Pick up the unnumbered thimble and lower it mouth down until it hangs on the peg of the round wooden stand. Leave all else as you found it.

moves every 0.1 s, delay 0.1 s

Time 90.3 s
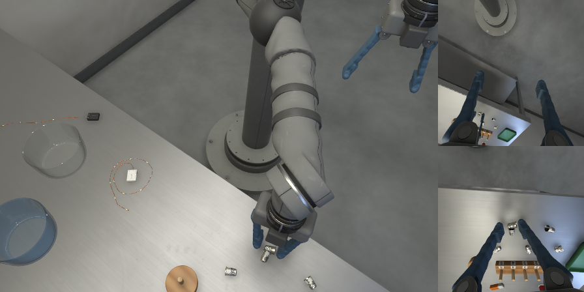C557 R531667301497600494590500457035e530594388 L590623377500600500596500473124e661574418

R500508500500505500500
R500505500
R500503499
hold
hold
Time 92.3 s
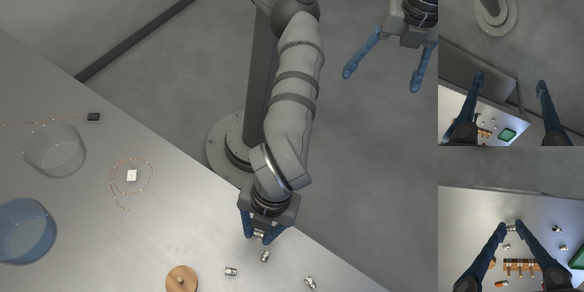C557 R520663308499600493595499468022e541596394 L590623377500600500596500473124e661574418

R466515512501485501500
R481517506500489500500
R493514502500493500500
R498510501500495500511
R499506500
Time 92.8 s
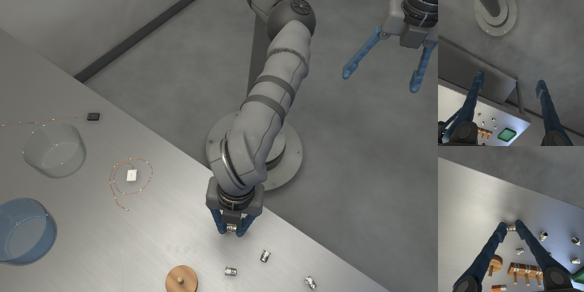C557 R511669311500600493599499485022e540600394 L590623377500600500596500473124e661574418

hold
hold
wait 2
R500499500
R500494500
R501488500
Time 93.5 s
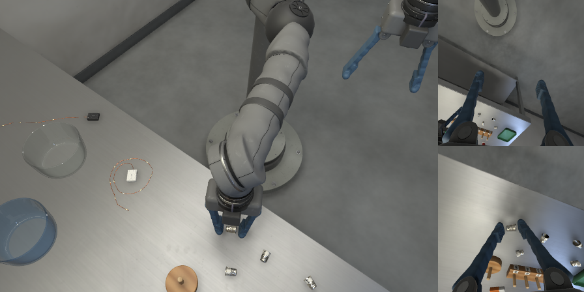C557 R511670311500600493599499486033e540601394 L590623377500600500596500473124e661574418

R501485500498496499500
R501485500496491498500
R500488500494486496500
R500491500493482494500
R500493500492480494500
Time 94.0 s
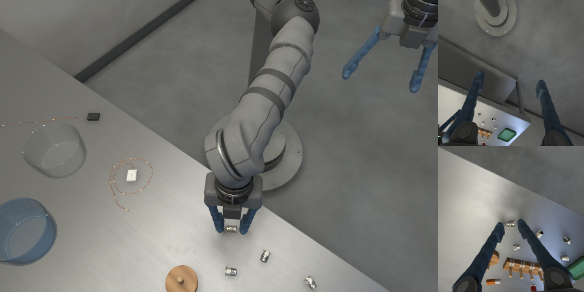C557 R511664311504599488600496497033e543599395 L590623377500600500596500473124e661574418

R501495500492480494500
R501495499492480494500
R501496499492480493500
R500496499492480493500
R501496500492480493500
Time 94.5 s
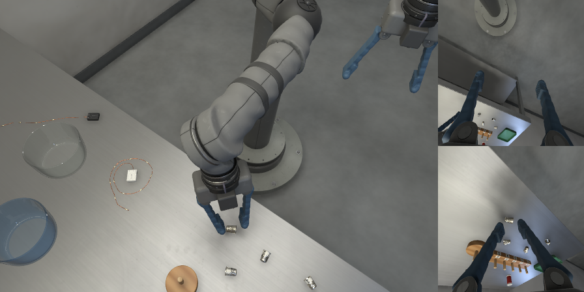C557 R511661311519596480595488529033e543599395 L590623377500600500596500473124e661574418

R501497500491480494500
R500498500491480494500
R500499500491480494500
R500499500492480493500
R501499500492479493500
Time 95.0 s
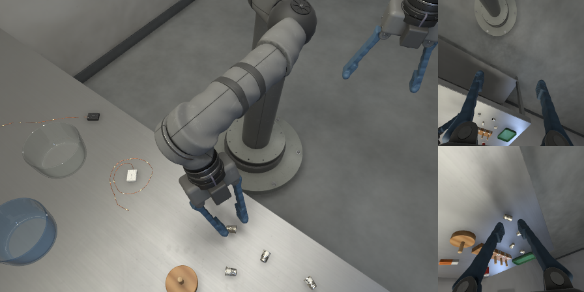C557 R512660311535591475580485558033e539600393 L590623377500600500596500473124e661574418

R500500500492480493500
R501500499492480493500
R501501500492480493500
R501501500491480494500
R500501500491480494500
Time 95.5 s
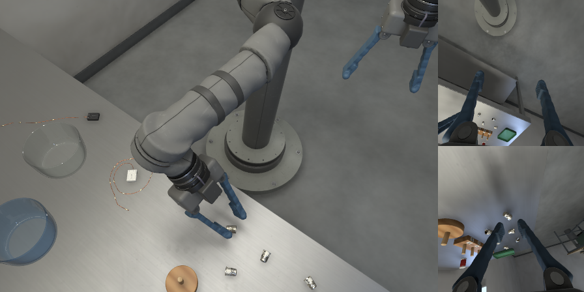C557 R512661311551583478557486581033e530600389 L590623377500600500596500473124e661574418

R500501500491480494500
R500502500492480493500
R501503500492480493500
R500503500492480493500
R500503500492482494500
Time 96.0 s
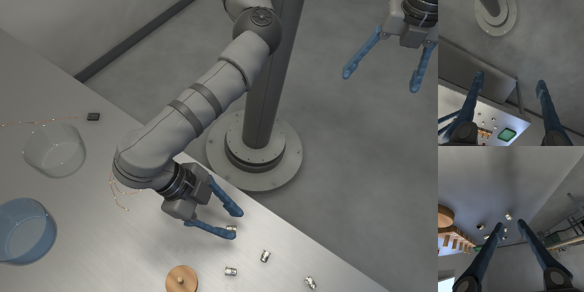C557 R512661311564575486528494596033e519600386 L590623377500600500596500473124e661574418

R500502500494486495500
R500501501496492497500
hold
hold
hold
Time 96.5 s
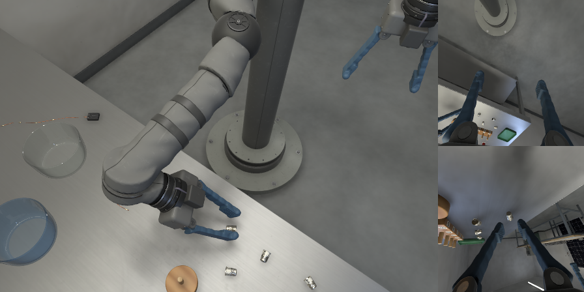C557 R512662311570571492512500599033e513601385 L590623377500600500596500473124e661574418

R500506499500500500493
R500512499
R499515500500501500500
R499514500
R500510500
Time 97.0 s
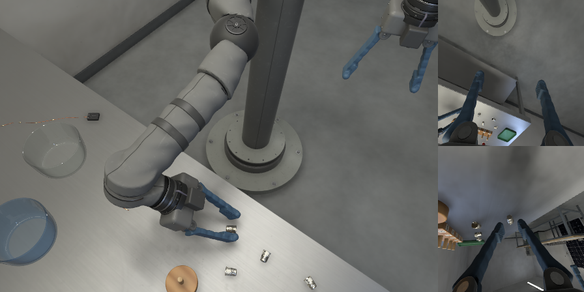C557 R512666311570571491512500599026e511604385 L590623377500600500596500473124e661574418

R500507499
hold
R500502500
hold
R500501500500500500488
hold
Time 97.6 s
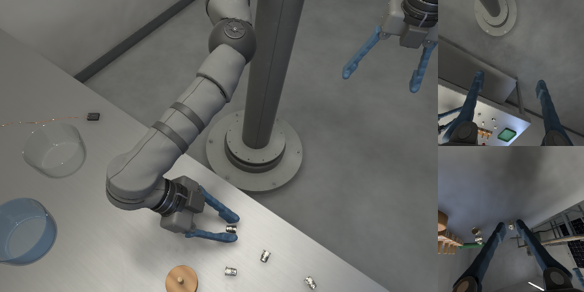C557 R512668311570571491513500599026e511605385 L590623377500600500596500473124e661574418

hold
hold
hold
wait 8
R499489500499499503500
R499478499499498507500
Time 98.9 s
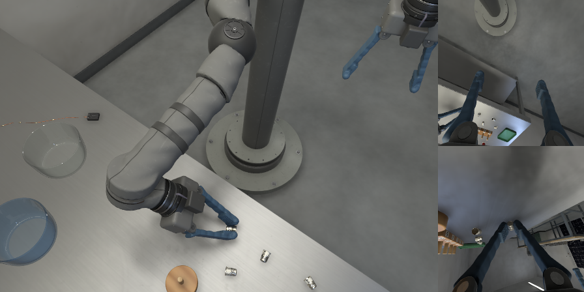C557 R512668311570571491513500599014e511605385 L590623377500600500596500473124e661574418

R497470496497496513500
R495471494496495519500
R493475492496493522500
R492477491496493523500
R490481489496493523500
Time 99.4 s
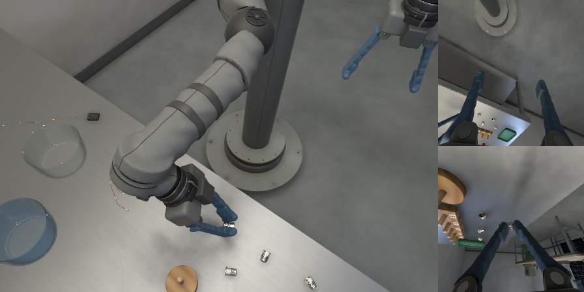C557 R510656308549587491504508600014e520599386 L590623377500600500596500473124e661573418

R489483488495493522500
R488486487495493522500
R487488485495493522500
R486491485495493523500
R485493484495493523500
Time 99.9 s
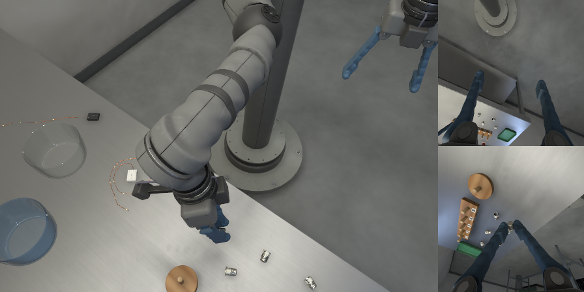C557 R504649302518598488489514598014e523599387 L590623377500600500596500473124e661573418

R484495484495493523500
R484497483495493522500
R484499483495493522500
R484501483494493522500
R484502483494493523500
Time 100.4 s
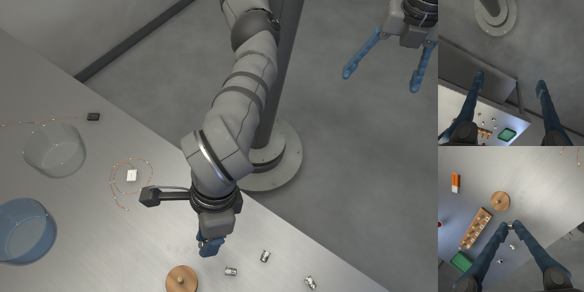C557 R497648295486597482474514595014e522603387 L590623377500600500596500473124e661573418

R484504484494492523500
R485505484495492523500
R486506485495493523500
R487507486495493523500
R488508487494493523500
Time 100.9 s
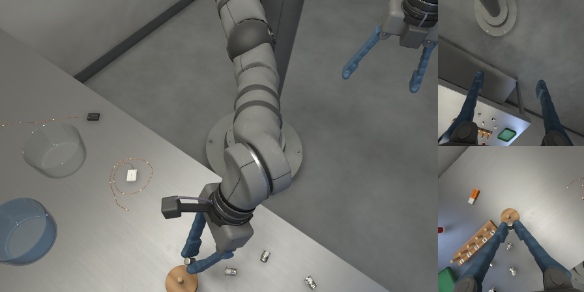C557 R491650288456585471459509591014e520610389 L590623377500600500596500473124e661574418

R489510489495492522500
R491510490495493522500
R493509493495494519500
R495508495496495515500
R497504498497496509500
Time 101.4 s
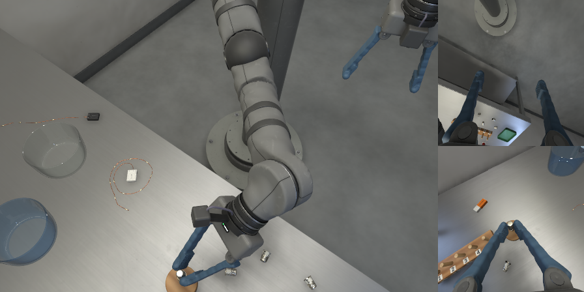C557 R487654284436566461449501586014e519619392 L590623377500600500596500473124e661574418

R499502499
hold
hold
hold
R499503499
R499507499
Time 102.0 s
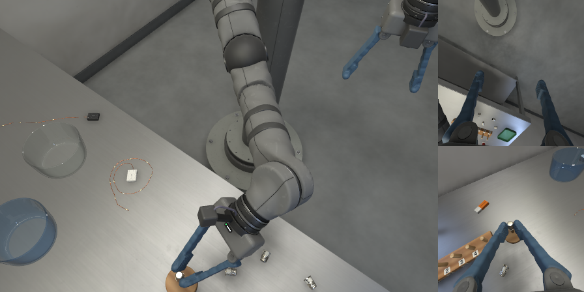C557 R487655284435564459447500585014e519621394 L590623377500600500596500473124e661574418

R499511499
R500514499
R500514500
R500513500
R500511500
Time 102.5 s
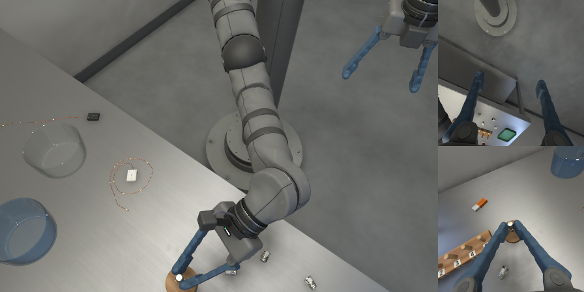C557 R486660284435563459447500585014e517621393 L590623377500600500596500473124e661574418

R500508500
R500505500
hold
hold
hold
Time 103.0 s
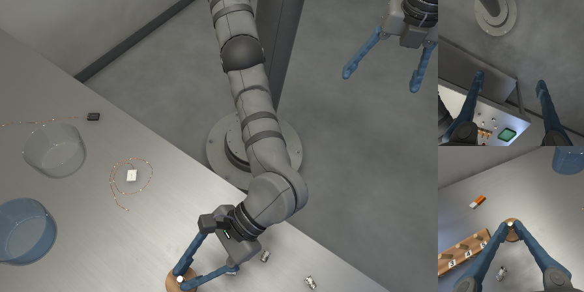C557 R486663284435564459447500585014e517621393 L590623377500600500596500473124e661574418

R500500500500500500513
hold
hold
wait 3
R502493501500500500518
R505480502
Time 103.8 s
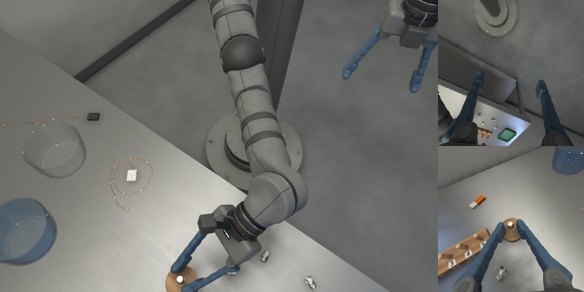C557 R486663284435563459447500585033e517622393 L590623377500600500596500473124e661574418

R511465506500500500527
R518452511
R524449516500501500534
R528454518
R524466516
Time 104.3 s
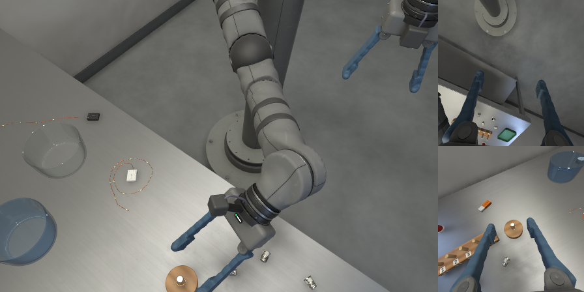C557 R493645288435564458447501585095e526622396 L590623377500600500596500473124e661574418

hold
R505493504
hold
hold
hold
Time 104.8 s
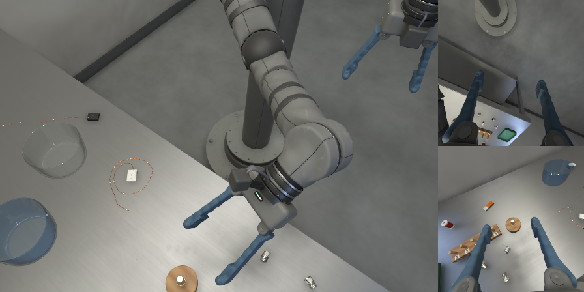C557 R498639291435564459447501585095e529621397 L590623377500600500596500473124e661574418

hold
hold
hold
hold
hold
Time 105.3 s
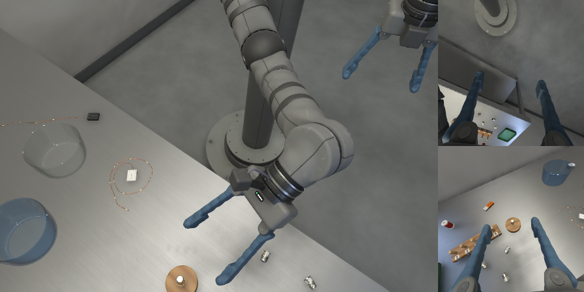C557 R498639291435564459447501585095e529621397 L590623377500600500596500473124e661574418

hold
hold
hold
hold
hold
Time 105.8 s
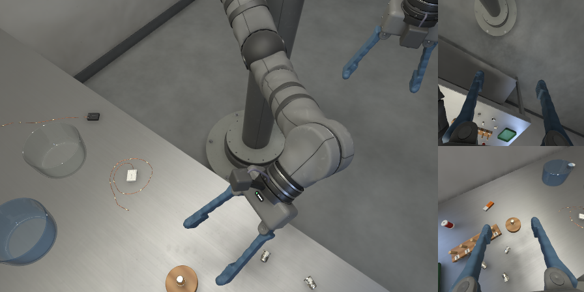C557 R498639291435564459447501585095e529621397 L590623377500600500596500473124e661574418

done
